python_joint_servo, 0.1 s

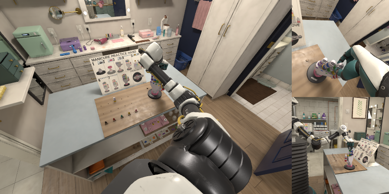R joints 25 51 90 13 -105 68, 425 -615 231, -2 0 -100, 15 -99 -1, 5, tips 17 32 124, 17 58 125, 6 45 62, -10 43 56, -22 42 50. Torso joints 375. Base. Head -48 46. Camera 56 -66 677, 45 -51 -73, -74 -67 1
arm.servo_j([0.436, 0.893, 1.576, 0.229, -1.831, 1.194])
arm.gripper.move(0.005)
arm.move_thumb(0.017, 0.032, 0.124)
arm.move_index(0.017, 0.058, 0.125)
arm.move_middle(0.006, 0.045, 0.062)
arm.move_ring(-0.010, 0.043, 0.056)
arm.move_little(-0.022, 0.042, 0.050)
torso.move(0.375)
base.move(0.000, 0.000, 0.000)
head.move(-0.836, 0.799)

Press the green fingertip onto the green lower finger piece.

arm.servo_j([0.433, 0.890, 1.573, 0.226, -1.826, 1.199])
arm.gripper.move(0.000)
arm.move_thumb(0.021, 0.059, 0.113)
arm.move_index(0.021, 0.032, 0.112)
arm.move_middle(0.006, 0.045, 0.063)
arm.move_ring(-0.010, 0.042, 0.056)
head.move(-0.833, 0.799)
